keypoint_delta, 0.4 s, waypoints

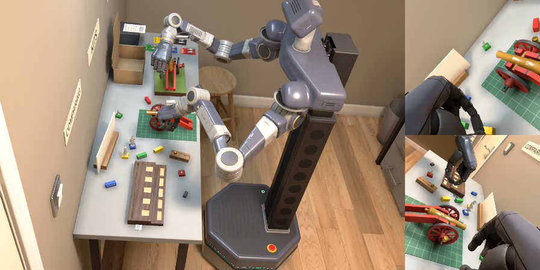R -40 1157 1579, -6 97 -23, -22 -24 -94, 11, tips 15 28 124, 15 66 125, 6 43 74, -10 40 66, -21 39 59. L 1 1200 1290, 1 100 -1, 94 -1 -34, 11, tips 15 -28 124, 15 -64 125, 6 -44 63, -10 -43 56, -22 -41 51. Base. Camera 2138, 8 69 72, 99 -12 0

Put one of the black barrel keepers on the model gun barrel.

R500501500498498497500500505t500501500i500500500m500500500r500500500l500500500 L471488623490500511509500491t501489497i501509498m500500500r500500500l500500500 B500500500
